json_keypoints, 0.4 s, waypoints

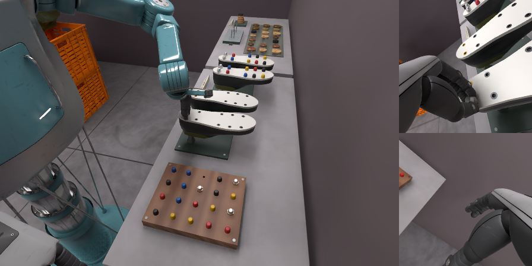R 407 -196 240, 0 0 -100, 100 0 0, 96, tips 15 -12 123, 21 106 124, 4 106 125. L 372 323 121, 0 0 -100, 38 -93 0, 9, tips 16 -34 124, 24 -58 125, 7 -59 125. Base. Camera 627 -218 586, -26 68 -68, 94 34 -1
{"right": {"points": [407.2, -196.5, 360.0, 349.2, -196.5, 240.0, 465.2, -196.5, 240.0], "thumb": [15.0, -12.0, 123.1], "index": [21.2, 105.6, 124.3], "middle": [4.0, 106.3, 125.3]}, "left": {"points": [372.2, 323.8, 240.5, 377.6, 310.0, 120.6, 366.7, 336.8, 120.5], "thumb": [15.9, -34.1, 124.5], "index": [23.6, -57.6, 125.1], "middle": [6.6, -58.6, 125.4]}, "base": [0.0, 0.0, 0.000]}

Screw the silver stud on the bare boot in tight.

{"right": {"points": [407.1, -196.5, 360.1, 349.0, -196.5, 240.1, 465.0, -196.5, 240.1]}, "left": {"points": [371.6, 324.2, 240.4, 368.2, 314.3, 120.5, 374.8, 333.1, 120.4], "thumb": [16.9, -53.5, 118.3], "index": [22.5, -47.7, 122.1], "middle": [6.0, -48.7, 121.4]}, "base": [0.0, 0.1, 0.000]}
